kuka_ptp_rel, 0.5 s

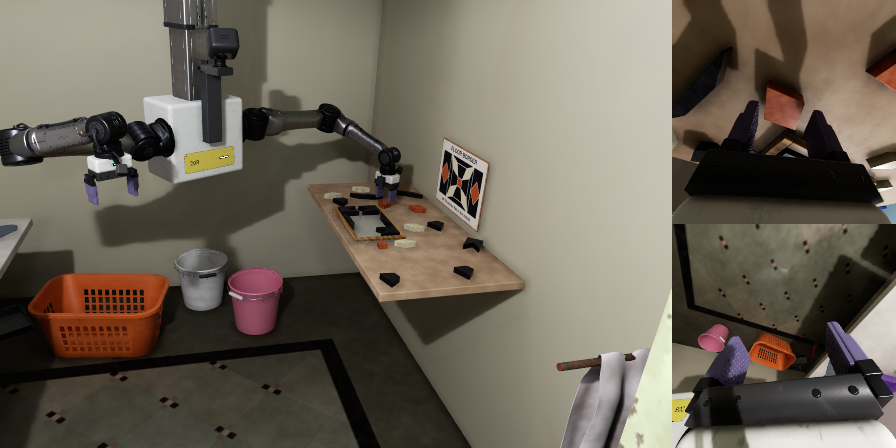R joints 154 84 -134 111 103 -106 27, 378 -492 1131, 0 0 -100, 0 -100 0, 94. L joints 73 89 -93 83 92 -70 80, 374 674 865, 0 0 -100, 100 -7 0, 58. Torso joints 302. Base. Camera 1683 -1077 1636, -62 68 -39, 72 69 6

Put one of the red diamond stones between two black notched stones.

L: PTP_REL {A1 -1.79, A2 -0.76, A3 -1.01, A4 -1.22, A5 1.12, A6 2.87, A7 0.20}
